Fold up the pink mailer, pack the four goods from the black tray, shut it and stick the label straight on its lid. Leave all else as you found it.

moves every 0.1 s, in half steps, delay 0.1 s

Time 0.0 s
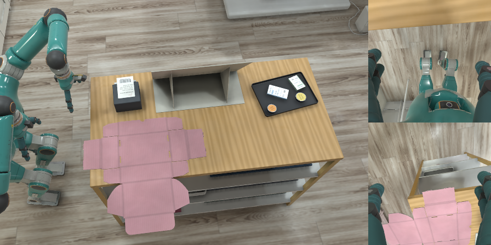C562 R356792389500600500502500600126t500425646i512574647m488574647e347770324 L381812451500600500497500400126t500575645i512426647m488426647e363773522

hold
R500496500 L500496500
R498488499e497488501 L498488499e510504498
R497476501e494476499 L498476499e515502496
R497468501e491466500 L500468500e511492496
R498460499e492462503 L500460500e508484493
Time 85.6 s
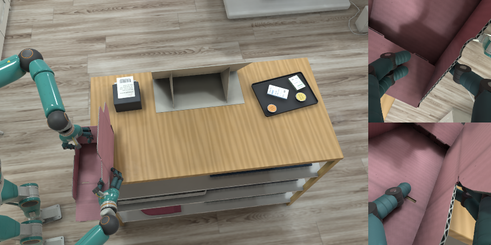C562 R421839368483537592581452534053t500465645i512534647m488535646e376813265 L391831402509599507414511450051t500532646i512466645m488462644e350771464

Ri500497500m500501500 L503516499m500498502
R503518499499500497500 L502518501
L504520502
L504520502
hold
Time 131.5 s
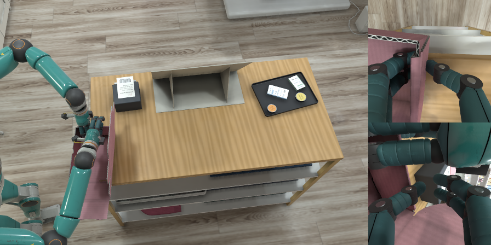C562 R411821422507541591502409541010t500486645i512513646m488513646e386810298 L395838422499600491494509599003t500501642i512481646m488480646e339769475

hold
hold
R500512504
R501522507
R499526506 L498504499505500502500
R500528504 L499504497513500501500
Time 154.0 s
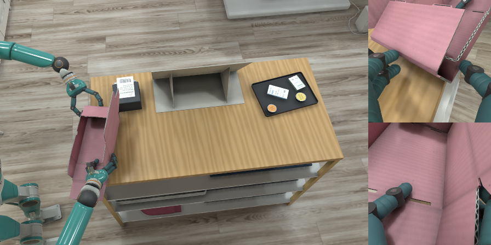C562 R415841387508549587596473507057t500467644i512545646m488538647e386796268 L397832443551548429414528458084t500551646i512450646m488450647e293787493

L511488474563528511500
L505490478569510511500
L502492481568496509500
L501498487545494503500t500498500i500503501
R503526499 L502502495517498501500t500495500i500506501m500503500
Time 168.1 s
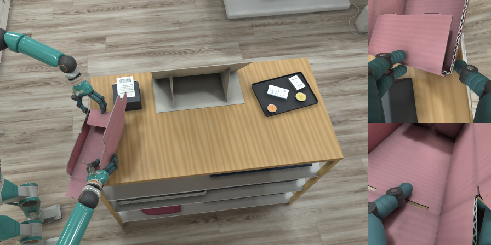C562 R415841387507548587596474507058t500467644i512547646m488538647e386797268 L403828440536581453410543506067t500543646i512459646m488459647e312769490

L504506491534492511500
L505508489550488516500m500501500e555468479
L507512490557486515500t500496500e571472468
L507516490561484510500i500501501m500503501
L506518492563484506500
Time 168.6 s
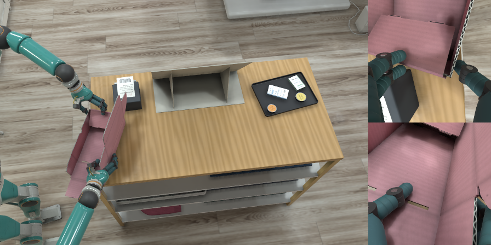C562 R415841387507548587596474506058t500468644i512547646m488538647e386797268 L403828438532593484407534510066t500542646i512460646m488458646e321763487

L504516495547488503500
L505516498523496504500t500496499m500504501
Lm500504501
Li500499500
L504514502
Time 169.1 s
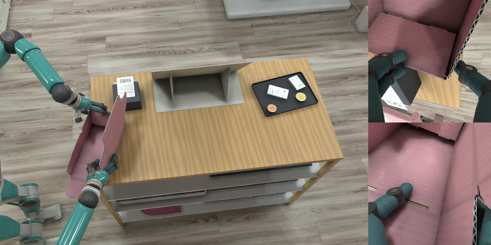C562 R415841387507548587596474506058t500468644i512547646m488538647e386797268 L403828438533593517406531512064t500541645i512461647m488459646e332762480

L503512499514500504500
L503512493532496501500
L502510490541496501500m500505501
L503510488539498500500i500499501
L504508491535500500500
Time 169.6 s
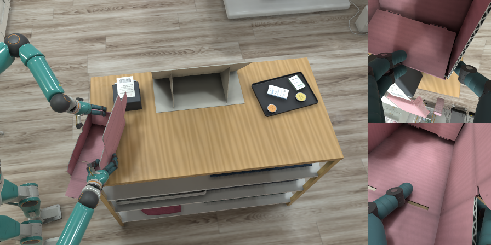C562 R415841387507548587596474507058t500468644i512547646m488538647e386797268 L403828437534587535406530515064t500541645i512461646m488459647e339763475

L504508491530500500500
L503512493521502503500e530504467
L502520495509504504500t500498500i500498500m500504499e517502481
L502520495502504505500e509506491
L502520495m500504499
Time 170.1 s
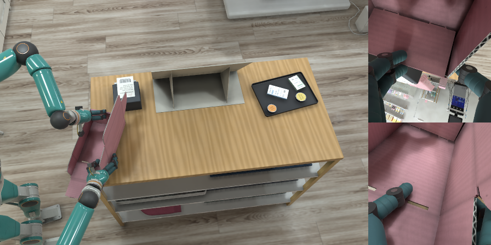C562 R415841387507548587596474507058t500467644i512547646m488538647e386797268 L403829436534576555406528520063t500540645i512461647m488460648e347764467

Li500498500
Lt500498501m500505499
L502518495499506508500i500500501
L501512503500520509500t500499501i500510501m500511500
L499504513502540510500i500512500m500512500
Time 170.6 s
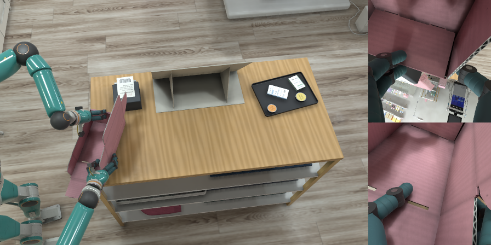C562 R415841387507548587596474506058t500468644i512547646m488538647e386797268 L403829436534576555406528519064t500541646i512460646m488459646e348764467

L496502518503554512500t500500499i500512500m500512500
L493504521503560512500t500500499i500512499m500512499
L492506518504558511500i500512499m500513499
L496506514504556511500t500493499i500505499m500504499
L500506511506554511500t500483497i500512497m500510497e451478531
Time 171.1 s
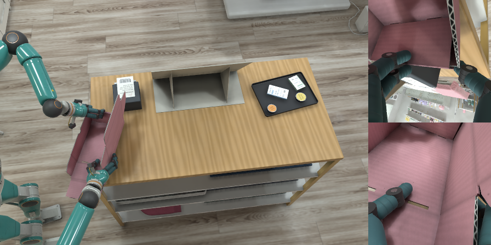C562 R415841387507548587596474507058t500467644i512547646m488538647e386797268 L404828440551577538422523558057t500541645i512467647m488468647e335759478

L502506510507554510500t500481497i500513497m500510497e456478524
L502506505509554510500t500491499i500509498m500505499
L503504503511554509500t500504501i500503499m500497501
L505506502512554512500t500509502i500501500m500493502
L504508500511554514500t500504501i500504500m500496502
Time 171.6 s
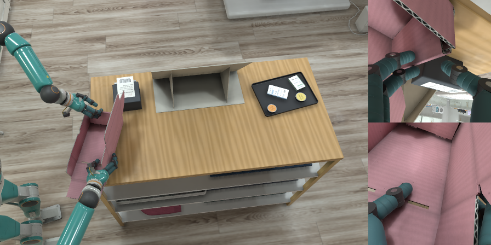C562 R415841387506548587596474507058t500467644i512547646m488538647e386797268 L405827442559579516457514589033t500526643i512472646m488479644e324754484

L504516495510556526500t500496500i500509500m500498502
L506524492512558542500
L504534491518554558500t500496500
L501544492524546568500t500497500i500507499m500493505
L499552493527534567500t500497500
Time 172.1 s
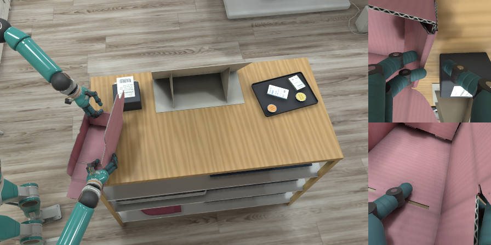C562 R415841387507548587596474507058t500467644i512547646m488538647e386797268 L408826440540592500503499600026t500526644i512477646m488490639e327748481

L495558498527522558500t500496499m500487509
L491558505521510542500t500495499i500502499m500483512
L492552514512504523500t500500501i500496501m500471517
Lm500463521
L492544518m500458523
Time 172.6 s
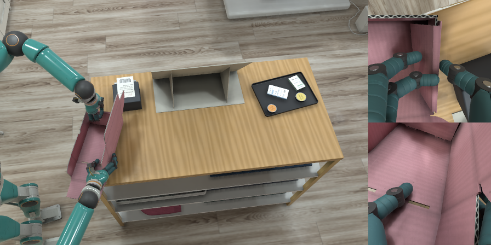C562 R415841387507548588596474507057t500468644i512547647m488538647e386797268 L408829436504599512524487596011t500522644i512481645m488505627e345749467

Lm500452523e506512496
L488538517497498492500m500446522
L485528515491496467500m500442521
L479524513484500451500m500441518
L477526507482506446500m500442513
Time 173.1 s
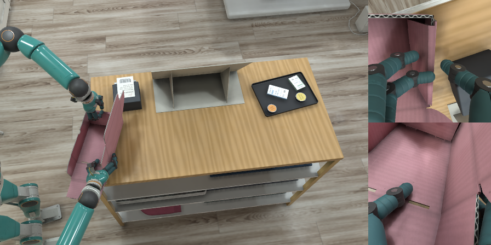C562 R415841387507548588596474507057t500468644i512547647m488538647e386797268 L408827438518598510520486597019t500524645i512477647m488498635e339746472

L477528498485506460500m500443510
L481530494493506482500m500443507
L494524495498504495500m500465503
Lm500518499
Lm500532499
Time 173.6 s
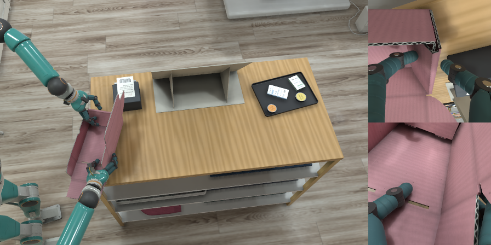C562 R415841387506548587596474507058t500467644i512547646m488538647e386797268 L405830438549587499519490598048t500524645i512476647m488442648e324749483

Lm500530498
Li500502499
hold
L501506503i500503499
L502508505
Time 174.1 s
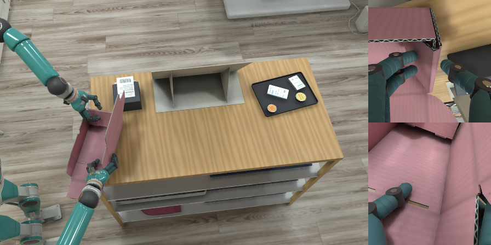C562 R415841387507548587596474507058t500467644i512547646m488538647e386797268 L405829438549587499520490598031t500524645i512476647m488476647e324749483

L502508505
Li500504500
hold
hold
hold
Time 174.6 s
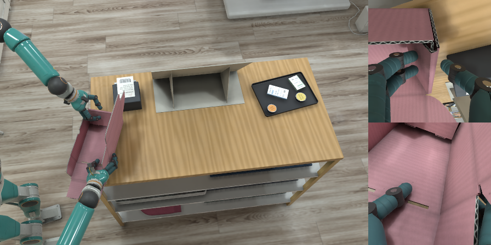C562 R415841387507548587596474507058t500467644i512547646m488538647e386797268 L405830439549587499520490598031t500524645i512476647m488476647e324749483

hold
L502506501503500503500i500503499
R500526496495500496500 L504514502514496524500
R500524496496500494500 L504522502525492546500i500503499
R500524496496500494500 L503526499530490555500e597490425
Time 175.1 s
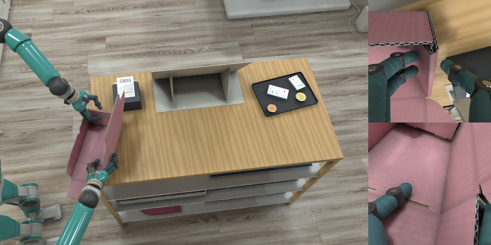C562 R415841387507548587596473507058t500467644i512547646m488538647e386797268 L405831439542591503519487597030t500524645i512478647m488476647e328749481

R500524496496502494500 L500526500532490551500
L502522501528492536500
L501522503519494522500i500501500
L500514504511496509500
hold
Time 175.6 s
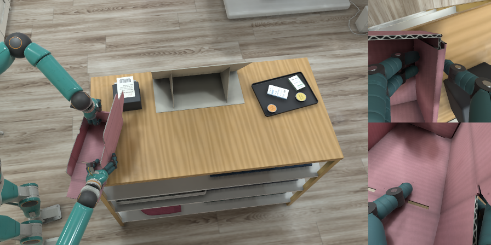C562 R415841387508548587596472507058t500467644i512547646m488538647e386796268 L405837439505596529519471594030t500524645i512478646m488476647e348749464

hold
Li500501500
Lt500496500i500500501m500504500
Lm500505500
Lt500496500m500501500
Lt500496501m500499500
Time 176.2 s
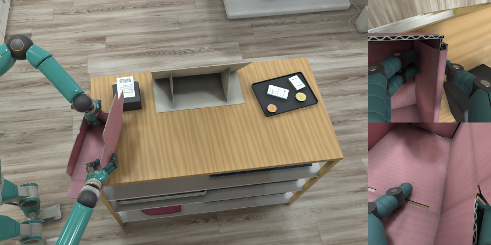C562 R415841387508548587596472507058t500467644i512547646m488538647e386796268 L404837439503595531519469593027t500521645i512477647m488477647e349750463

Lt500496500i500500499
Lt500495500
Lt500494500
Lt500495500
Lt500495500i500500501
Lt500495500i500500501
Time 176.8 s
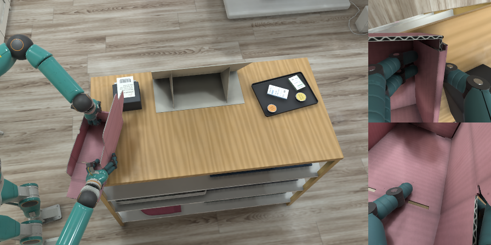C562 R415841387508548587596472507058t500467644i512547646m488538647e386796268 L404837440503595531519469593020t500513646i512476646m488476647e349750463

Lt500495500i500500501
Lt500495500i500500499
Lt500496498i500505499m500504499
Lt500489494i500512497m500512497
Lt500481489i500519494m500518494
Lt500480488i500519494m500519494
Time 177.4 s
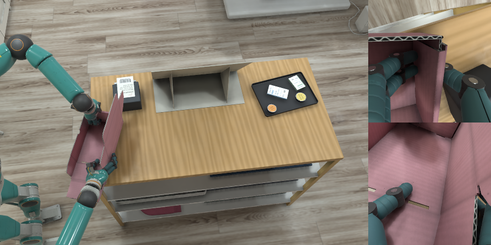C562 R415841387508548587596472507058t500467644i512547646m488538647e386796268 L404837440503595531519469593013t500507645i512477647m488477647e349750463

Lt500480489
hold
hold
L503502499486500502500t500484491i500511496m500511496
L502502501473500506500t500486493i500509497m500509497
L503502503466500507500t500488494i500508498m500507498
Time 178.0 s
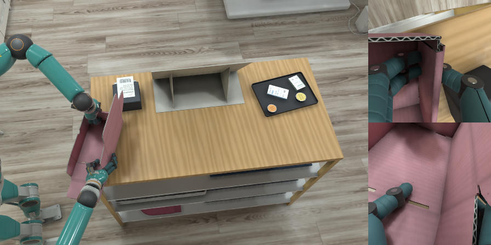C562 R415841387508548587596472507058t500467644i512547646m488538647e386796268 L404838440503596527519473594005t500505644i512482645m488483645e348750464

R502522495 L503504503466500507500t500489495i500507498
R506512487 L502504501479500504500t500491495i500507498m500506498
R507498475 Lt500492496i500507498
R506488457 L501502498t500493497
R502480446 L500502500500500500500t500494498
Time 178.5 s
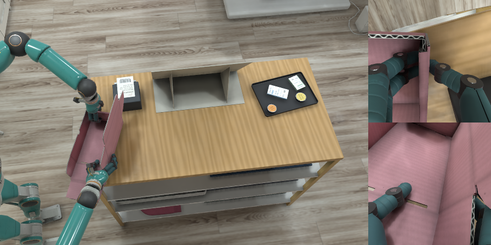C562 R415840385508549587596471507059t500465645i512545647m488538647e385795266 L405838440498600505520495598005t500503643i512481646m488481646e343754470

R500476436499500497500t500498501i500495500m500501500
R498480436 Li500507498
R499488458
Lt500495497
R500502500
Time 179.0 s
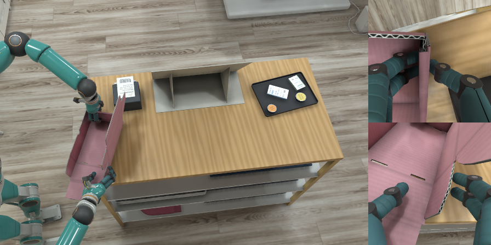C562 R415835370509550586595470507060t500461646i512539646m488538647e380790254 L405838440499600505520495598005t500503644i512481646m488481646e343753470

hold
Lt500495498
hold
L500500500
L498500499
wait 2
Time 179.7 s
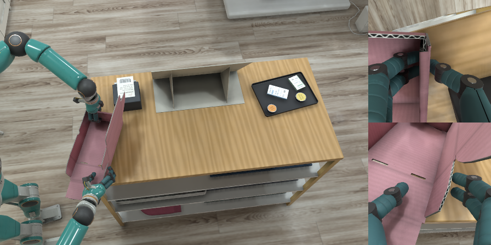C562 R415835371509550586595470507060t500461646i512538646m488538647e380790253 L404838440498600505520495598005t500504644i512481646m488481646e343753470

hold
R496470474500498496500t500509500i500492500m500492500e492472474
R489440451499496488500t500512500i500488500m500488500
R467436466496492474500t500512500i500488500m500488500
R445452495495486463500t500513500i500488500m500488500e493438477
R446464524495482458500t500513500i500488500m500488500e503472497
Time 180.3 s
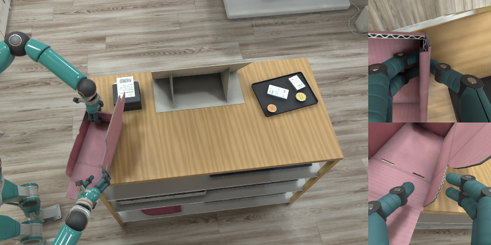C562 R412826364512550586591460511041t500471646i512529647m488529647e377781246 L404838440499600506520495598005t500504644i512481646m488481646e343753470

R461478548496482455500t500512500i500488500m500488500e511534520
R479492567495482452500t500507500i500495500m500494500e519570541
R501494586494482445500i500495500m500494500e533568569
R520496603494482440500t500504498i500498499m500498499
R525502610493480442500t500506497i500495498m500495498
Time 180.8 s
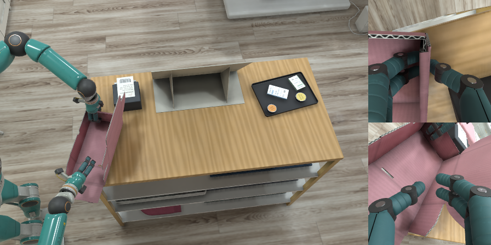C562 R404820378519548586562426527014t500485646i512516647m488516647e381788254 L404837440499600506520495598005t500504644i512481646m488481646e343753470

R528502609492482448500t500500499i500498500m500498500
R531498608495488463500t500498501 Li500508497m500508497
R534498610498492475500i500500501
R535498608497494481500
R536496606498496484500e518484607
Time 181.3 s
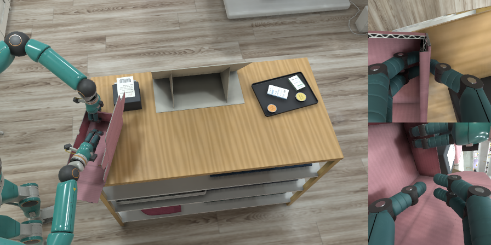C562 R412819408526543587523410537010t500486645i512513646m488513647e391795283 L404838440498600506520495598005t500504644i512481646m488482646e343753470

R534498605499496488500e511480608
R531502602498496490500e504482605
R523506587e496488592
R515506568e492492573
R510508537e492498542
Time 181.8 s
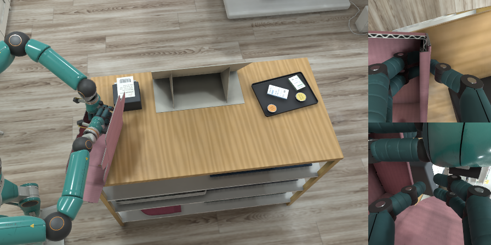C562 R420819436527541587512409540010t500486646i512513646m488513647e394791311 L404838440498600505520495598005t500504644i512482646m488482646e343753470

R503512512e496504514
R503516499e497510501
R501516498e497512501
R501518498e496510500
R502520501t500496501e496510500
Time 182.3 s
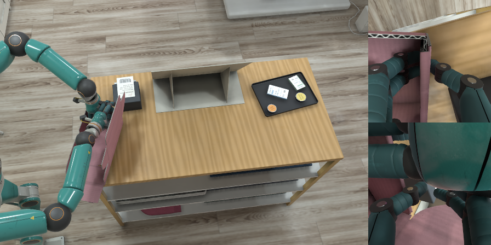C562 R421822440527541587512409539007t500489645i512513646m488513647e392791316 L404838440499600506520495598005t500504644i512482646m488482646e343754470

R502520501t500494502e497512501
R501522498t500492503e497512501
Rt500489504e496510498
Rt500486504
R502518501500502500500t500485505
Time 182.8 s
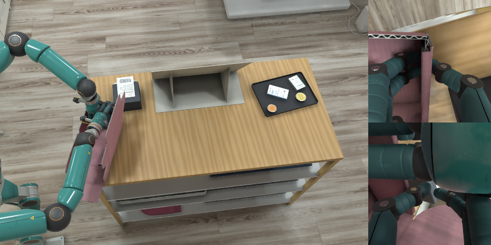C562 R421823440527541587512409539002t500494643i512513646m488513647e392792316 L404838440499600506520495598005t500505644i512482646m488482646e343753470

Rt500483505
Rt500482505
Rt500481505
R501522498t500480505
R502530495t500480505
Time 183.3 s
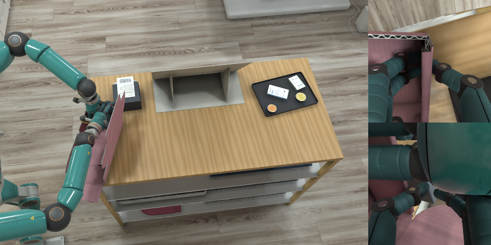C562 R421822441528541587511409539005t500491643i512513646m488513647e392792316 L404838440499600506520495598005t500505644i512482646m488482646e343754470

R501536492499502502500t500479505
R501540494t500478506
R502546495t500477506
R502548495t500475506
R502548496t500472507
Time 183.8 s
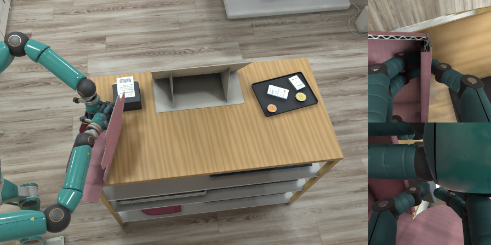C562 R421823440528540587511408538003t500493643i512513646m488513647e392793316 L404838440499600506520495598005t500505644i512482646m488482646e343754470

Rt500469507
Rt500467507
Rt500465507
Rt500464507
R502546496t500462507 Lt500489495i500510496m500510497
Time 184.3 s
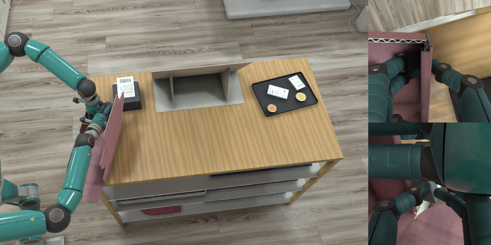C562 R421823440528540587511408539002t500494643i512513646m488513647e392793316 L404838440499600506520495598005t500505644i512482646m488482645e343754470

Rt500462506 Lt500483491i500516494m500515495
R503550497t500462506 Lt500482490i500516493m500515494
R503552497 Lm500515494
Lm500515494
Rt500462506
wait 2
Lt500489495i500510497m500509497
Lt500498499i500502499m500502499
Lt500501500i500499500m500499500
Lt500502500i500497500m500497500
Lt500503500i500496500m500496500
Lt500507500i500495500m500495500
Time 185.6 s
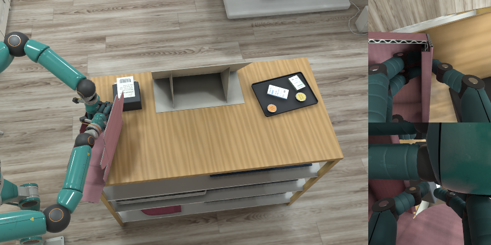C562 R421823440528540587511408539004t500492644i512513646m488513647e392793316 L404838440499600506520495598009t500507645i512481646m488481646e343754470

Lt500514500i500497500m500497500
Lt500511500i500500501m500500501
Lt500507501i500503501m500503501
hold
Li500503500
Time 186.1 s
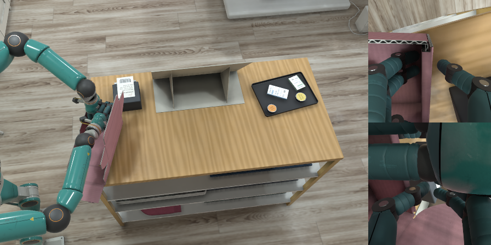C562 R421823440528540587511408539004t500492644i512513646m488513647e392793316 L404837440499600506520495598024t500520645i512479647m488479647e343754470

hold
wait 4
L506502505
hold
hold
L505504502
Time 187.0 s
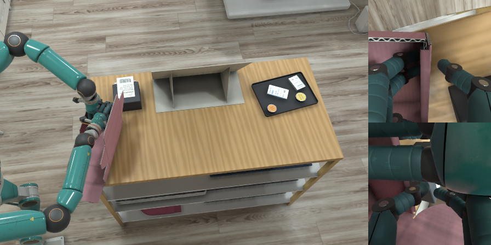C562 R421823440528540587511408539004t500492644i512513646m488513647e392793316 L404837440499600506520495598022t500520646i512481647m488481647e343754470

R504546495 L504504502
R504538495 L503504499
R504528495t500464505 L503504499
R502520495 L503502497
R502514495t500470503
R502508495 L501502498
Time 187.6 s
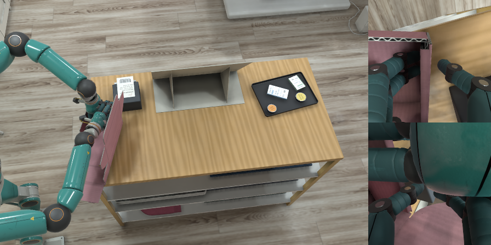C562 R421821440528541587511409539014t500482647i512513646m488513647e392792316 L404838439499600506520495598022t500520646i512481647m488481647e344754470

R503504493t500479502
R503504493t500485501
R503508493t500491501
Rt500497500
Rt500501500
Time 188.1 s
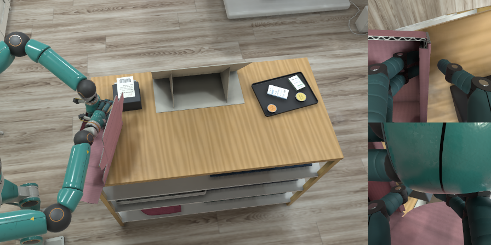C562 R421818440528541587512409539028t500468649i512513646m488513647e393791315 L405837439499600505520495598023t500520646i512480647m488480647e344753470

Rt500504499
Rt500507499 Lm500501499
Rt500508498
Rt500509498 L498504499m500502499
Rt500509498 L496504498m500501500
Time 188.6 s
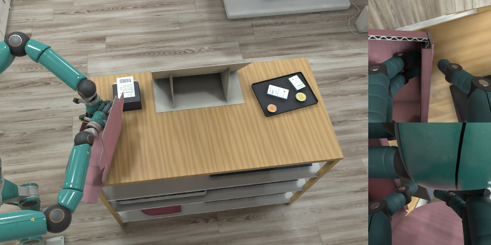C562 R421819439528541587512409539020t500475648i512513646m488513647e393791315 L405837439499600506520495598022t500520646i512481647m488481646e344753470

Rt500507498
Rt500505499
hold
L498504499
R497500488
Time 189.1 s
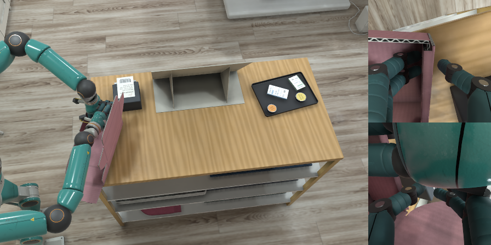C562 R421819439528541587512409539010t500485646i512513646m488513647e393791315 L404837439499600506520495598022t500520646i512481647m488481646e343753470

R490492458
R487488426e512500424
R482492402497500503500e508494403 Le502494496
R477502389494498504500e502492392
R473508383494498504500e496486386
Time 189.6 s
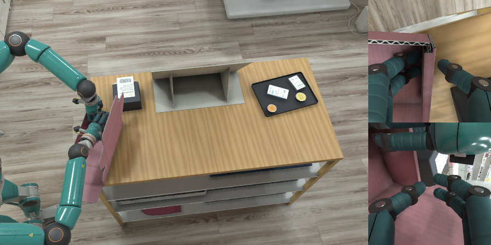C562 R418817422528543586513410541010t500486646i512513646m488513647e394791300 L404837439499600506520495598022t500520646i512481647m488481646e343753470

R472516380493498506500
R475512379493498506500
R473512379493498506500
R473514379492496503500
R478514378492496503500 Lm500499500
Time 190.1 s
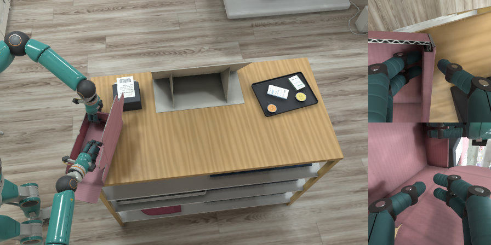C562 R410820389525549584516413546010t500486646i512513646m488513647e390786269 L404838439499600505520495598022t500520646i512481647m488481646e344753469

R487516378491496505500
R496520391492498507500
R513518422493498506500e473432457
R524518447e489440484
R530518458497498503500e497446497
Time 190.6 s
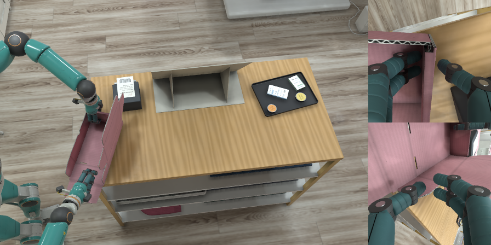C562 R409825362522555581517417552010t500486646i512513646m488513647e379770247 L404838439499600505520495598022t500520646i512481647m488481646e344753469

R530520458494498504500e496462498
R551528479492498503500e511494514
R569546507492498503500e528538535
R553556533493498506500e536550547
R523548541494498504500e533530550
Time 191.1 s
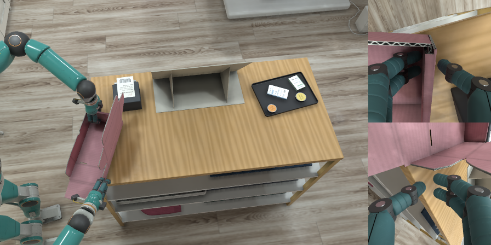C562 R423833358519560578519420557010t500486646i512513646m488513647e381766250 L404838439498600506520495598022t500520646i512481647m488481646e344753469

R501536531e523512537
R499514513
hold
hold
hold
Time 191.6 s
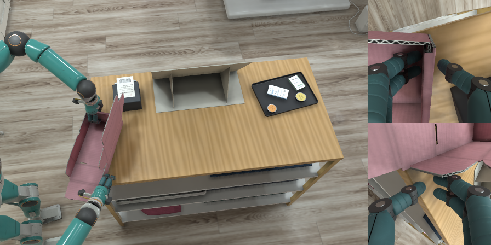C562 R424839363517562577520422559010t500486646i512513646m488513647e386770257 L404838439498600505520495598022t500520646i512481647m488481646e344753469

hold
hold
R497498501
hold
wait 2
L501486498t500502500i500498500m500498500
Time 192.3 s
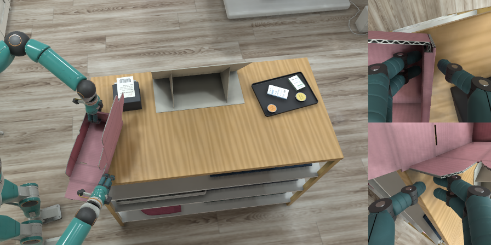C562 R423839363517562577520422559010t500486646i512513646m488513647e386770257 L404838439498600505520495598022t500520646i512481647m488481646e344753469

L501468498
L503448499
L500438500
L503432499
L505436494
